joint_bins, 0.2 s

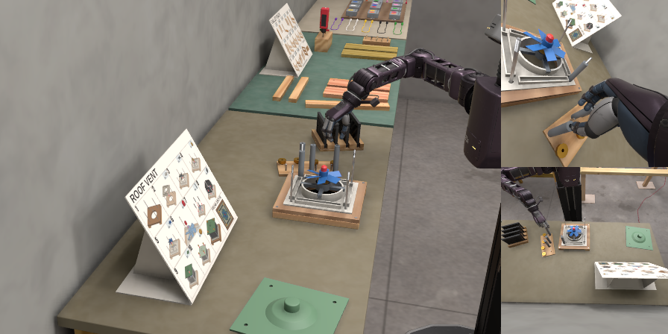R joints 88 79 -92 120 73 -52 25, 461 -261 139, 2 0 -100, 93 38 2, 29, tips 12 18 104, 20 60 105, 5 60 106, -8 34 56, -18 33 50. Torso joints 672. Base. Camera 798 1691 951, -3 -90 -43, -100 2 2

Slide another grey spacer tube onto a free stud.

116 132 123 127 118 142 128 90 128 128 128 128 128 128 128 128 128 128 128 128 128 128 128 128 128 128 128
